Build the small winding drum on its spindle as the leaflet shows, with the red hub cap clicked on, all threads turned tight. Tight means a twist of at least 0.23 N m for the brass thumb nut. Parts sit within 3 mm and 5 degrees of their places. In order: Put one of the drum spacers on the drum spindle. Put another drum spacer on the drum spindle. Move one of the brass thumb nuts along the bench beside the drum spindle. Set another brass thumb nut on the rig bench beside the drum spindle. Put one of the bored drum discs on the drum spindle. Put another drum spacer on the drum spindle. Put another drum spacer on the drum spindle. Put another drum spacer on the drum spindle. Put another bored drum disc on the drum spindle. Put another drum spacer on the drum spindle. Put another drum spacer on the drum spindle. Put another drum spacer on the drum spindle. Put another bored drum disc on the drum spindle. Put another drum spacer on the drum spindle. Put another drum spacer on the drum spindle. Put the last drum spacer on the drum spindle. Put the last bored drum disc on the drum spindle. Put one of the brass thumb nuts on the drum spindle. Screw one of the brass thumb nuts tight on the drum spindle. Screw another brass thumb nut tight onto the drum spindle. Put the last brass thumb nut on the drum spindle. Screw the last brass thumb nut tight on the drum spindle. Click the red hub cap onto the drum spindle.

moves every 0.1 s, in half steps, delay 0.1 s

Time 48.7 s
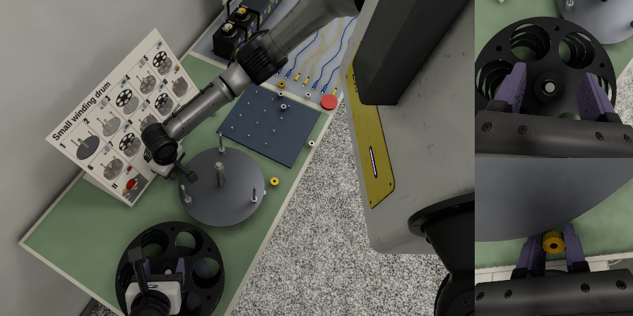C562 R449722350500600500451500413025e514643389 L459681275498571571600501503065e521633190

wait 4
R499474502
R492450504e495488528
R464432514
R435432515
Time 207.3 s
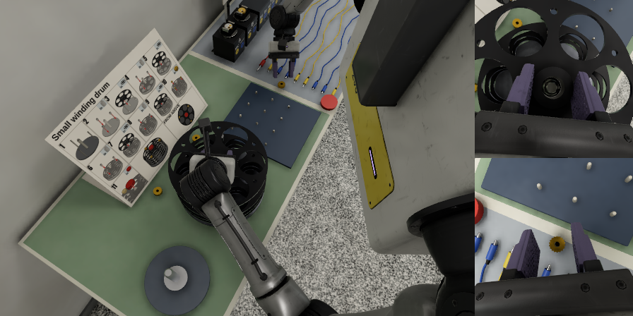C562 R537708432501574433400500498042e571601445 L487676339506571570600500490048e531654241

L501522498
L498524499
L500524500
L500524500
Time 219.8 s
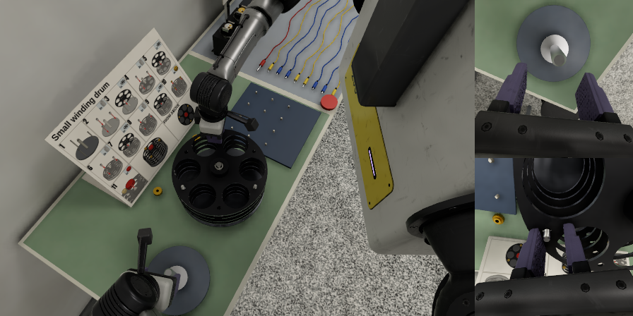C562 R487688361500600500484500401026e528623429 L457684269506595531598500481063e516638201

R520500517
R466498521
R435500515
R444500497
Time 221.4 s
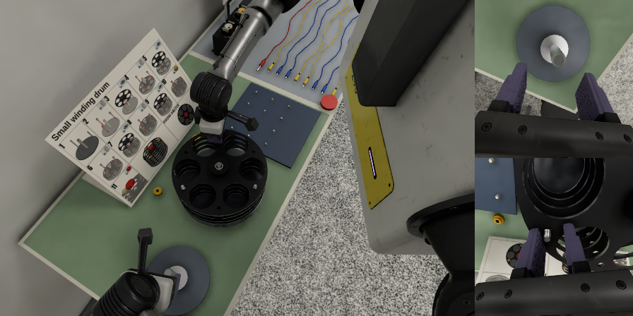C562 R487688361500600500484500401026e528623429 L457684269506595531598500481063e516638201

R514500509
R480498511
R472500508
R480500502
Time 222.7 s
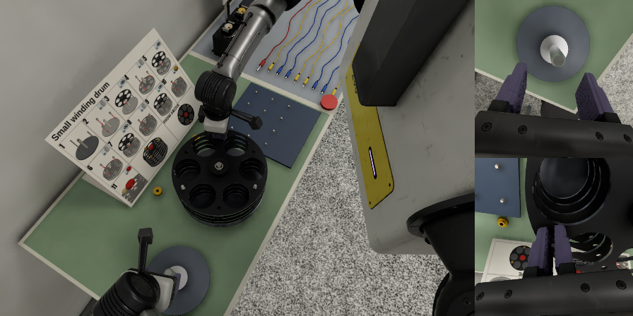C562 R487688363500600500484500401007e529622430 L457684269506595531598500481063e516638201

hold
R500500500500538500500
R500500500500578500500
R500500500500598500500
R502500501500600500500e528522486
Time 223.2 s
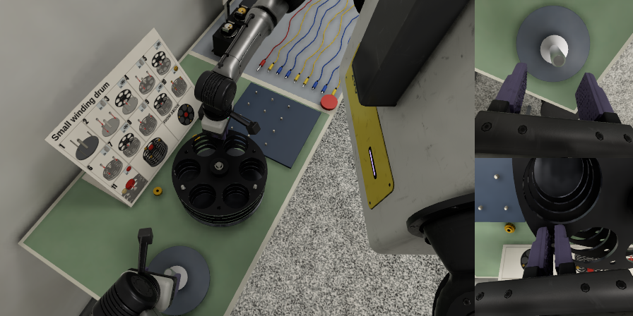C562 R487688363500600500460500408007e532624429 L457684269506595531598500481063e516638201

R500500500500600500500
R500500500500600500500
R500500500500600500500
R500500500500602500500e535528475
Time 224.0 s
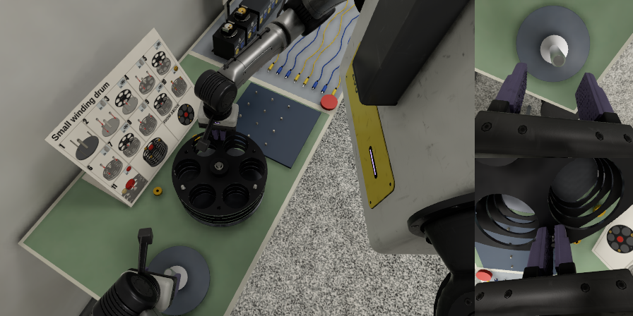C562 R487688363500600500403500522007e545635420 L457684269506595531598500481063e516638201

hold
hold
R498500499499534502500e525524472
R498500499499562502500e556548436
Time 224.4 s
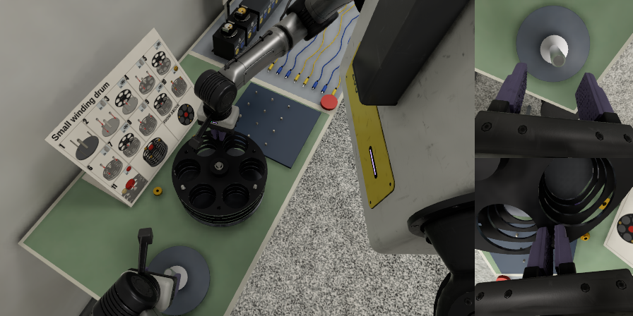C562 R487688363500600500405500533007e546636419 L457684269506595531598500481063e516638201

R498500499500552500500e551544438
R498500499500524500500
R498500499
hold
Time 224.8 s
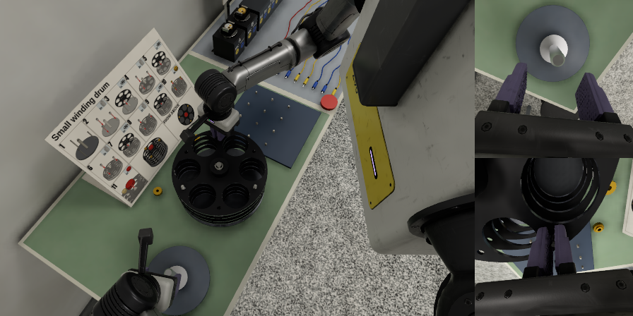C562 R487688363500600500419500558007e554643410 L458684269506595531598500481063e516638201

R498500499499506502500
R497500497499532502500e534528444
R498500499499558502500e557550392
R498500499500550500500
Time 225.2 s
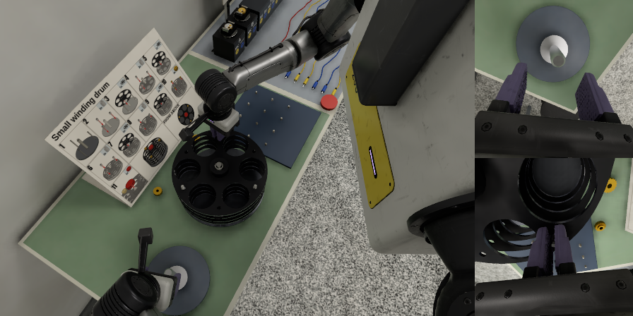C562 R487688363500600500424500565007e557645406 L458684269506595531598500481063e516638201

Re520516456
hold
R498500499499502502500
hold
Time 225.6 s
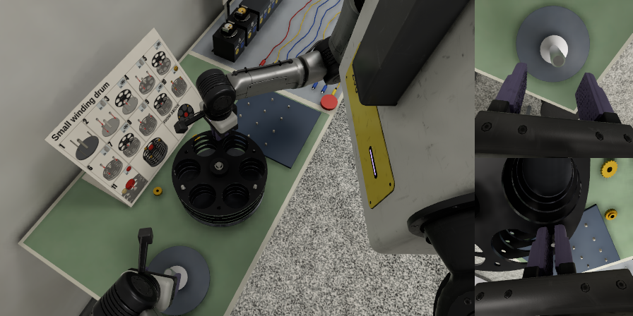C562 R487688363500600500440500580007e562650394 L458684269506595531598500481063e516638201

hold
R496500499499534502500e522520429
R496500499499562502500e535532366
R498500499500554500500
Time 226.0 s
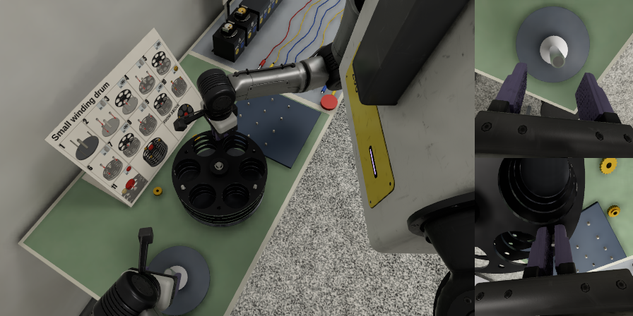C562 R488688363500600500445500584007e564651390 L458685269506595531598500481063e516638201

Re510508449
hold
hold
R496500499499534502500e505506422
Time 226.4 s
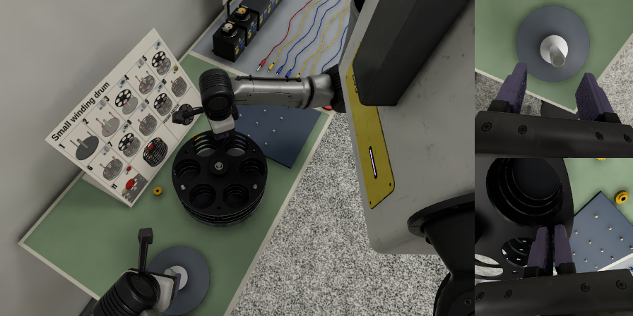C562 R488688363500600500466500594007e567654375 L458684269506595531598500481063e516638201

R496500499499562502500e507506364
R498500499500552500500
R498500499500522500500e498500451
R498500499500506500500
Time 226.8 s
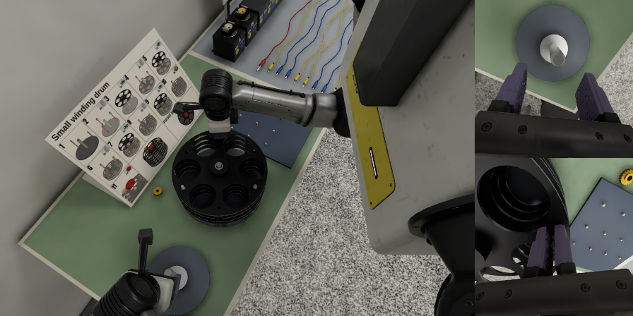C562 R488688363500600500494500600007e568655358 L458684268506595531598500481063e516638201

hold
hold
R498500499500502500524
hold
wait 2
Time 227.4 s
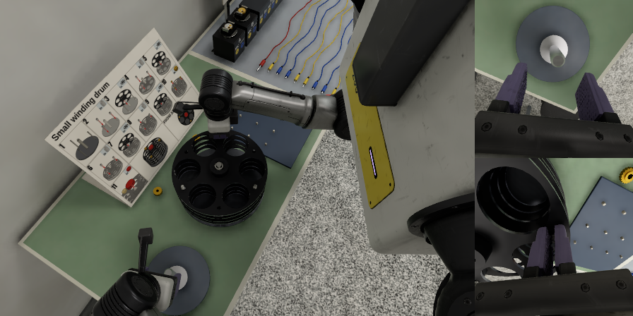C562 R488688363500600500495500600007e568655356 L458684269506595531598500481063e516638201

hold
hold
hold
hold
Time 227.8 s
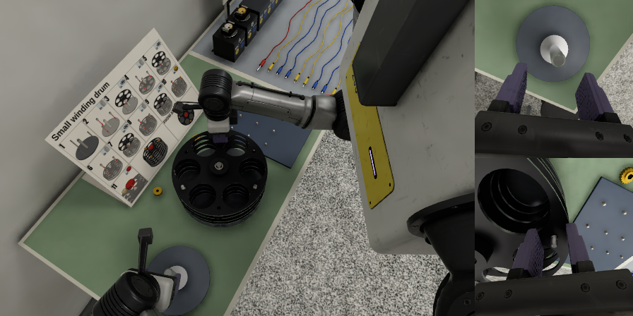C562 R487688363500600500495500600031e568655356 L457684269506595531598500481063e516638201

R500500500500492500500
R500500500500456500500e502500528
R499500502500416500500
R499500502500394500500e499496598
R499500502500390500500
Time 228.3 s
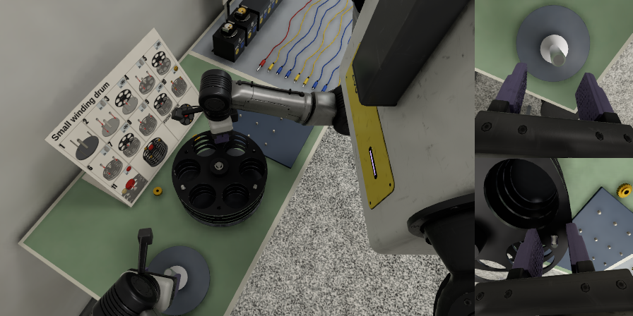C562 R487688363500600500476500597031e568655362 L457684269506595531598500481063e516638201

R500500500500388500500e486488611
R500500500500388500500
R499500502500390500500
R500500500498396499469e471474594
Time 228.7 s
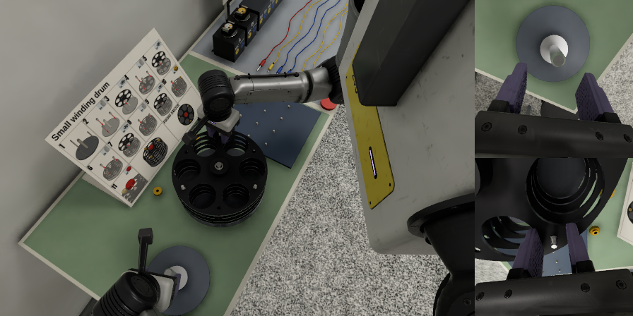C562 R487688363500600501410499543031e565653384 L458685269506595531598500481063e516638201

R500500500498434499500
R500498500498474499500
hold
R501500498
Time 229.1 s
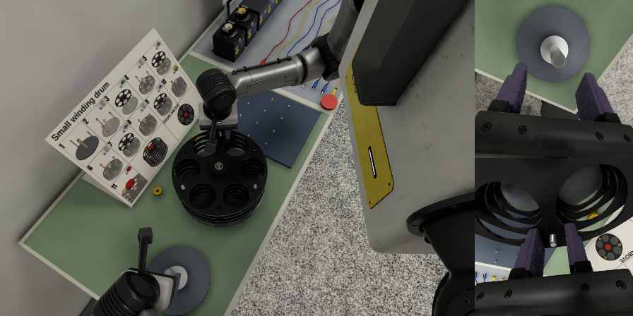C562 R487688363500600500400500496029e561649397 L457684269506595531598500481063e516638201

hold
hold
hold
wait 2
R499500502500534500500
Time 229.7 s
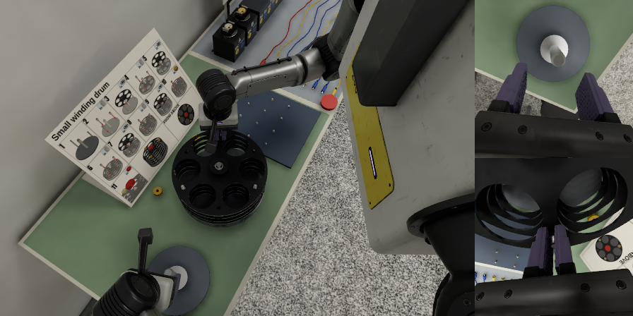C562 R487688363500600500400500495007e561649397 L457684269506595531598500481063e516638201

R499500502500560500500
R500500500500552500500
hold
hold
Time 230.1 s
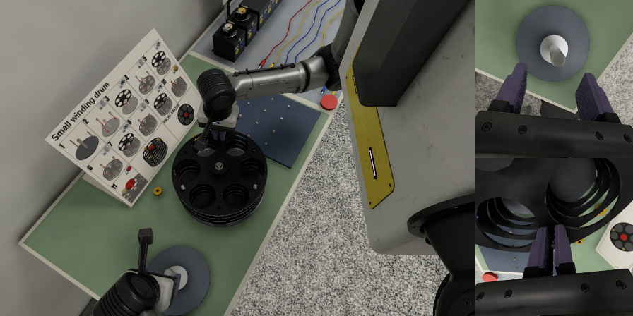C562 R487688363500600500403500522007e564651390 L458684269506595531598500481063e516638201

hold
R500500500500534500500
R500500500500562500500e514512448
R500500500500552500500
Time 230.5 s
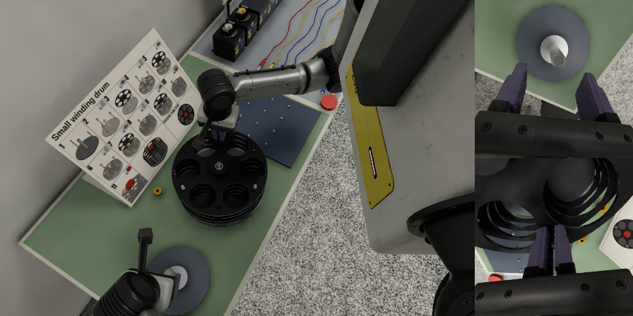C562 R487688363500600500405500531007e565652387 L457684269506595531598500481063e516638201

R500500500500524500500
hold
hold
R500500500500534500500
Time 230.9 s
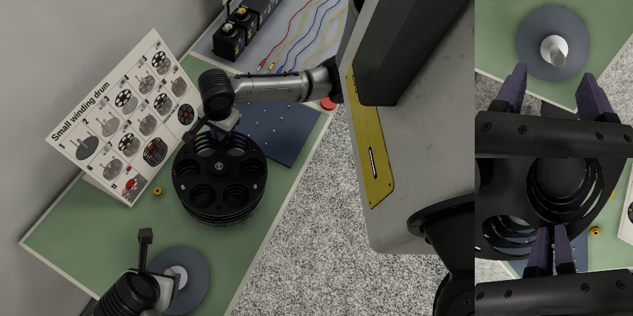C562 R487688363500600500415500552008e566653382 L457684269506595531598500481063e516638201

R500500500500560500500
R500500500500552500500
hold
hold
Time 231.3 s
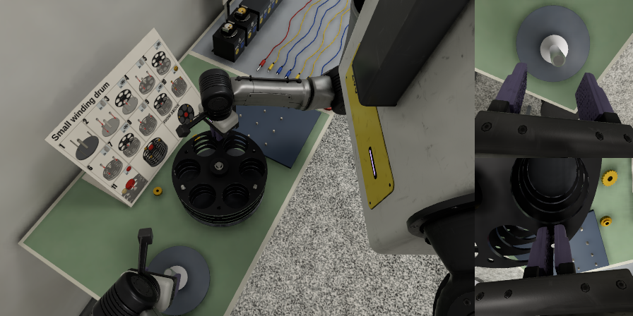C562 R487688363500600500432500573007e567655373 L457684269506595531598500481063e516638201

hold
R500500500500534500500
R500500500500562500500e503504415
R500500500502554501500
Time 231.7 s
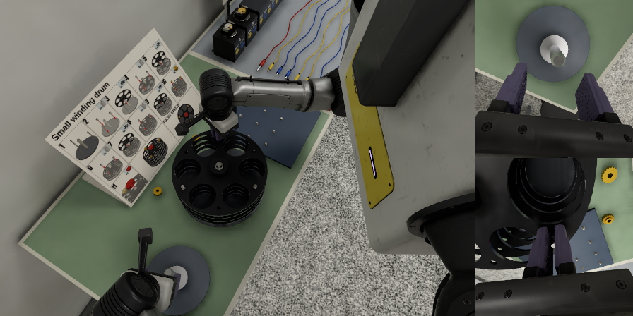C562 R487688363500600500438500579007e568655371 L458684269506595531598500481063e516638201

hold
R500500500500504500500
hold
R498500499499506502500e500500479
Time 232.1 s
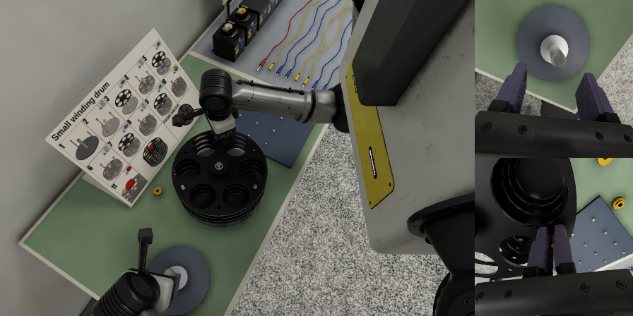C562 R487688363500600500458500591007e568655361 L457684269506595531598500481063e516638201

R498500499499534502500e495496427
R498500499500560500500
R498500499500548500500
R500500500500522500500
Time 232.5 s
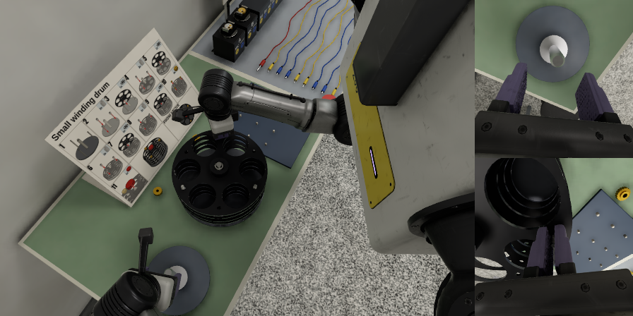C562 R487688363500600500477500597007e567654350 L458684269506595531598500481063e516638201

hold
hold
R500500500500502500524
hold
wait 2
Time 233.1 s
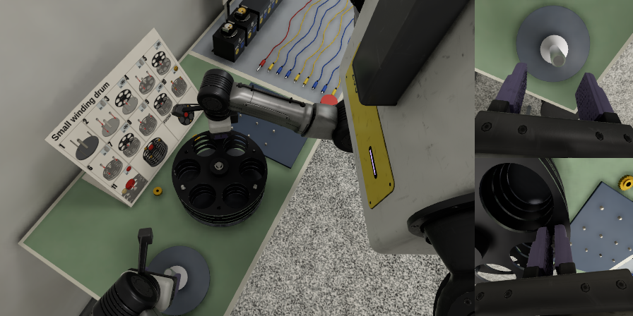C562 R487688363500600500486500599007e567654348 L457684269506595531598500481063e516638201

hold
hold
hold
hold
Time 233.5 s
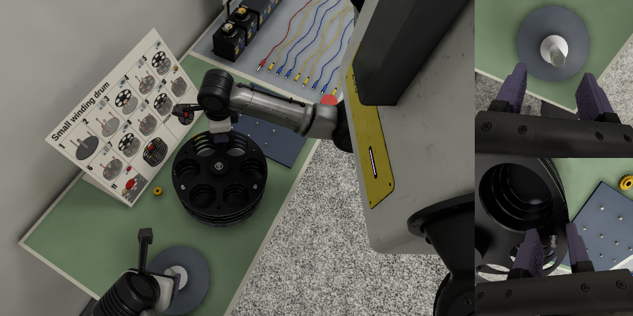C562 R487688363500600500487500599031e567654347 L457684269506595531598500481063e516638201

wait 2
R500500500500492500500
R500500500500456500500
R500500500500416500500e508506582
R499500504500394500500
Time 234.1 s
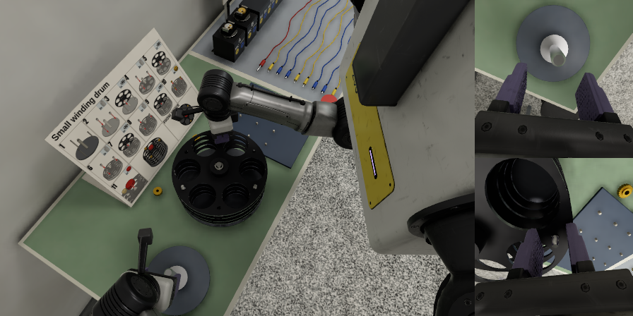C562 R487688362500600500468500595031e567654350 L457684269506595531598500481063e516638201

R499500502500388500500e500500613
R500500500500390500500
R500500500500390500500e488488612
R499500502500390500500
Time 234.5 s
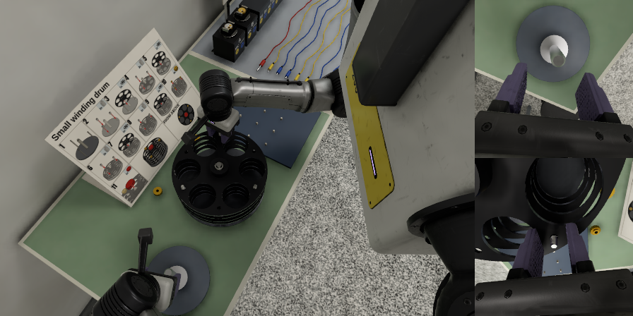C562 R487688363500600501411500545031e567655372 L458684269506595531598500481063e516638201

R499500502500396500469
R502500501498432499500
hold
R501500498
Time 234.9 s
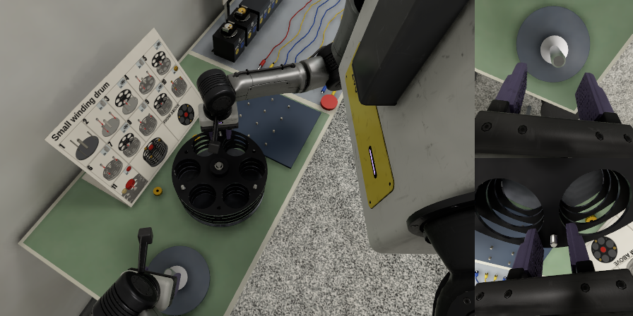C562 R487688363500600500401500487031e564651390 L457684269506595531598500481063e516638201

hold
hold
hold
hold
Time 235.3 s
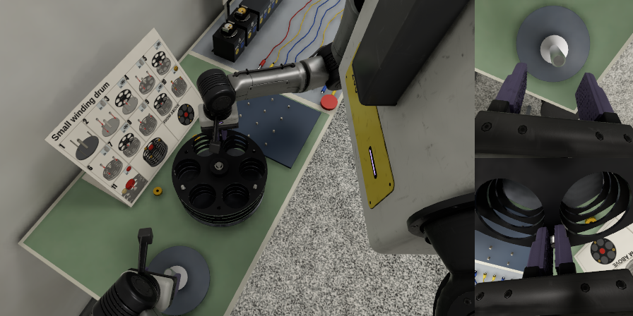C562 R487688363500600500401500487007e564651390 L457684269506595531598500481063e516638201

hold
hold
R500500500500532500500
R500500500500560500500e513512452
R500500500500552500500
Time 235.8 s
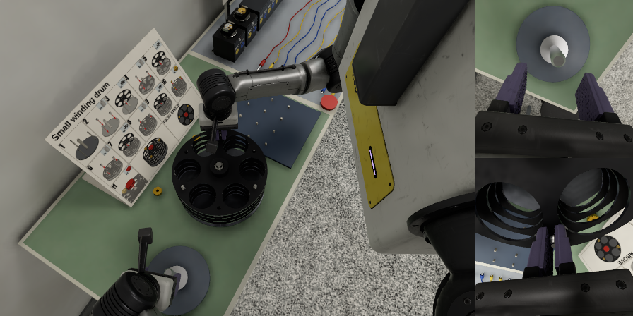C562 R487688363500600500400500500007e564652389 L458684269506595531598500481063e516638201

hold
hold
R500500500500502500500
R500500500500508500500
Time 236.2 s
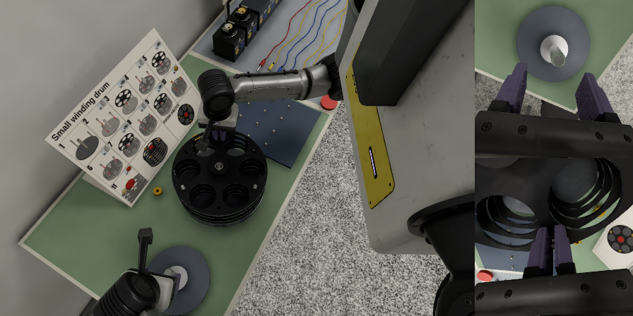C562 R487688363500600500401500516007e566653384 L457684269506595531598500481063e516638201

R500500500500534500500
R500500500500558500500
R500500500500548500500
R500500500500524500500
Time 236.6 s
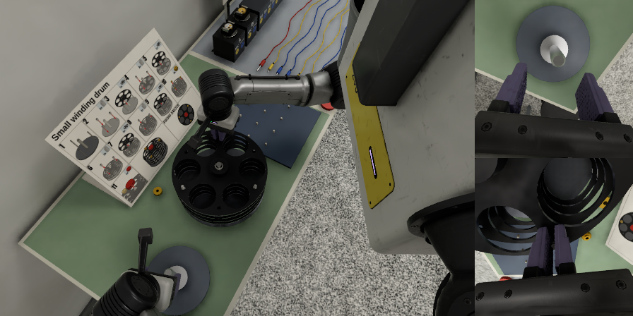C562 R487688363500600500406500535007e567654378 L458684269506595531598500481063e516638201

hold
hold
R500500500500534500500
R500500500500562500500e505506445
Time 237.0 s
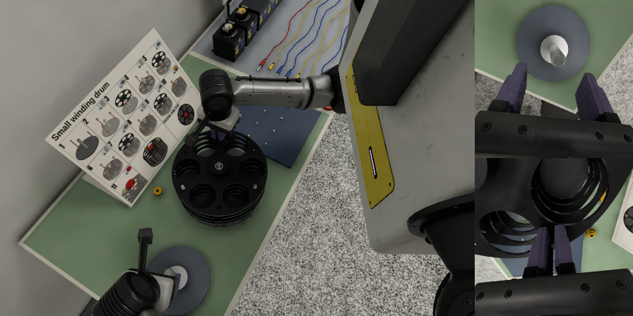C562 R487688363500600500411500545008e567654375 L457684269506595531598500481063e516638201

R500500500500552500500
hold
hold
hold
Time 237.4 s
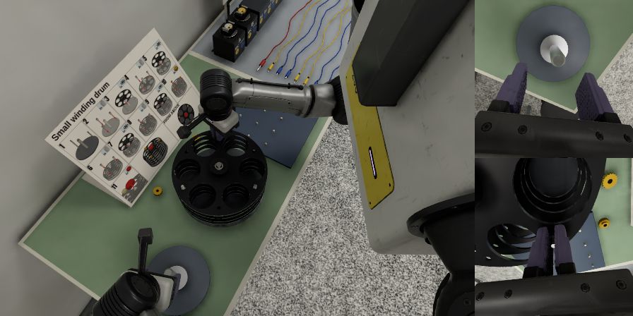C562 R487688363500600500427500568007e568655367 L457684269506595531598500481063e516638201

R500500500500534500500
R500500500500562500500
R500500500500552500500
hold
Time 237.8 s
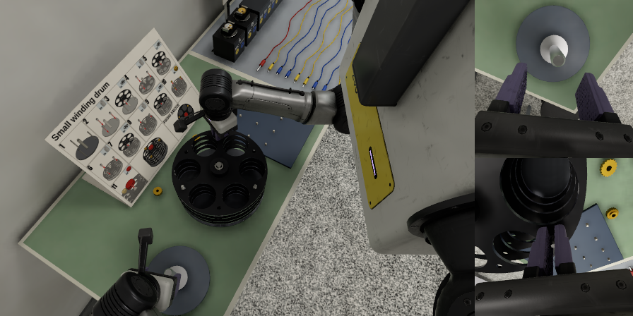C562 R487688363500600500447500585008e568655361 L458684269506595531598500481063e516638201

hold
hold
R500500500500534500500e498498472
R500500500500562500500
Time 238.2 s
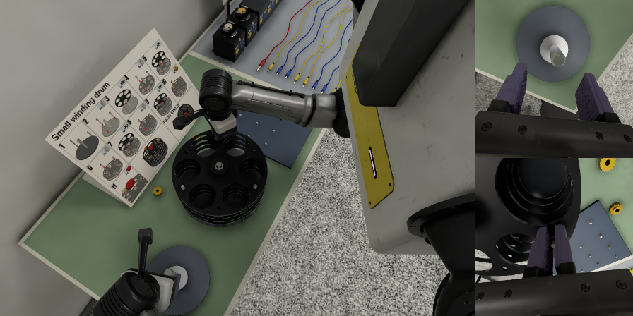C562 R487688363500600500450500587007e568655358 L457684269506595531598500481063e516638201

R498500499500552500500
R498500499500522500500
hold
hold
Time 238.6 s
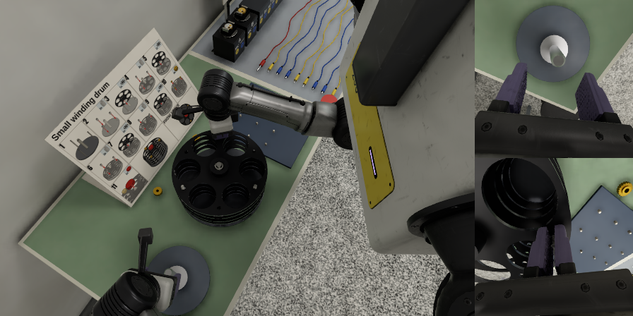C562 R487688363500600500478500597007e567654350 L458684269506595531598500481063e516638201

R498500499500502500529
hold
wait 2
R500500500
hold
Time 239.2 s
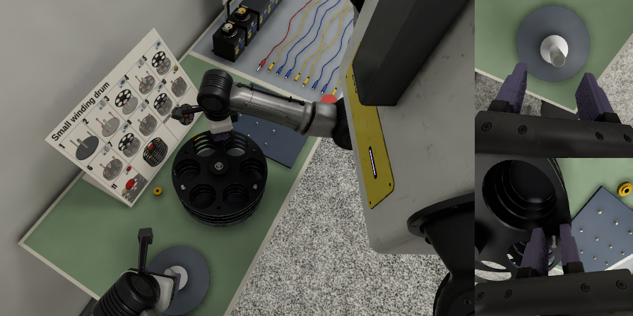C562 R487688363500600500478500598022e567654349 L457684269506595531598500481063e516638201

hold
hold
R500496500500498500500
R499478504500490500500
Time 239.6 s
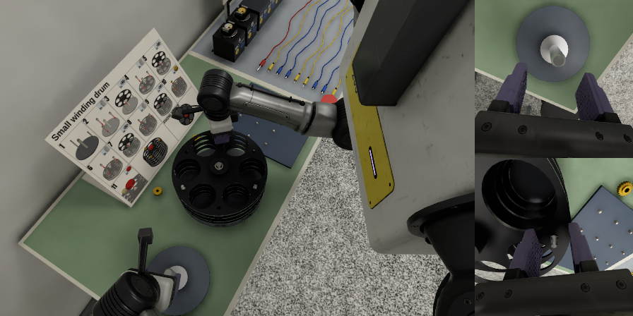C562 R487688363500600500478500598036e567654349 L457684269506595531598500481063e516638201

R498460508500478500506
R497462516502454501500
R495480524503432499500
R495496528503420499500
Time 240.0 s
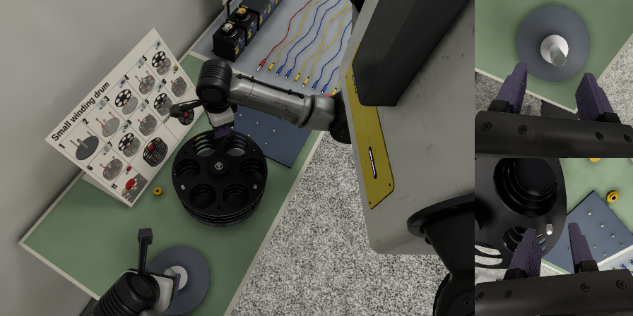C562 R487681365500600501456499590036e566655354 L457684269506595531598500481063e516638201

R495502530501418498500
R495506528501418498500
R495508528501418498500
R494512525503418499500e495482597
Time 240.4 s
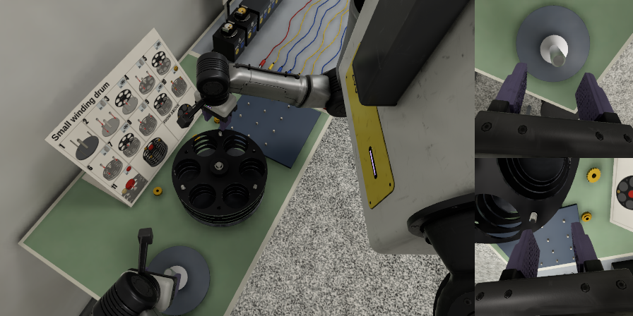C562 R486682371500600502414499551042e565655372 L458684269506595531598500481063e516638201

R495514524503418499500
R495516522502418501500
R495518522502418501500
R496520520502418501500
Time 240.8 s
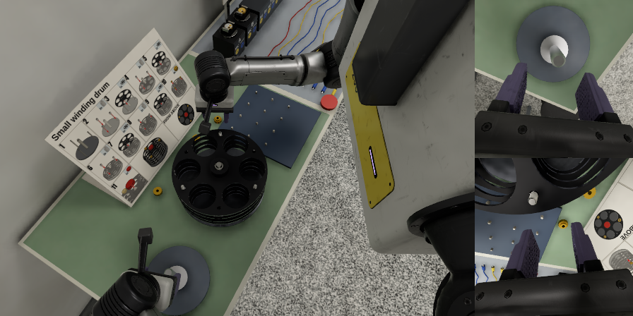C562 R485684375499600504400499502042e564651391 L457684269506595531598500481063e516638201

R493518521502418501500
R494518519502418501500
R494518519501418503500e483460576
R496520520499418502500
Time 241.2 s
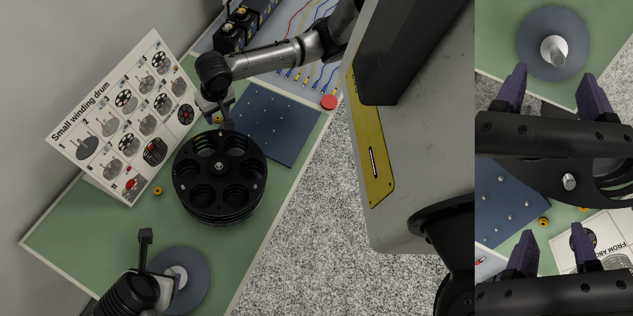C562 R484688379496600505416499446042e562644406 L457684269506595531598500481063e516638201

R495520522501416503500
R494520519501418503500
R494520519501418503500
R496520520499418502500
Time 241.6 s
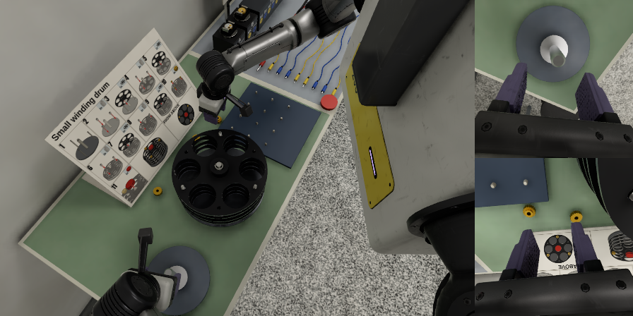C562 R483693383493600502460499409042e558636420 L458684269506595531598500481063e516638201

R496518520499418502500
R497518518499416502500
R497518518501416503500
R496518520499418502500
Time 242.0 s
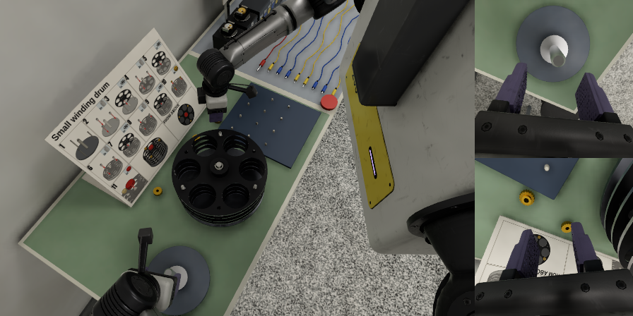C562 R482697387491600497525499403042e553628429 L457684269506595531598500481063e516638201

R496520520499418502500
R496520520499418502500
R497520518499416502500
R497518518497418501500
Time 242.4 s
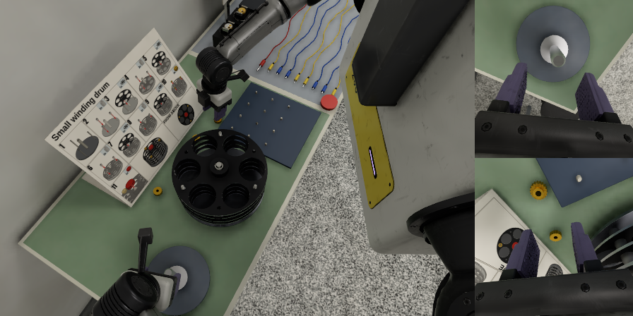C562 R481701391493599492574500433042e548622434 L457684269506595531598500481063e516638201

R497518518497418501500
R498518520497418501500
R498520520497416501500
R498520520498416499500
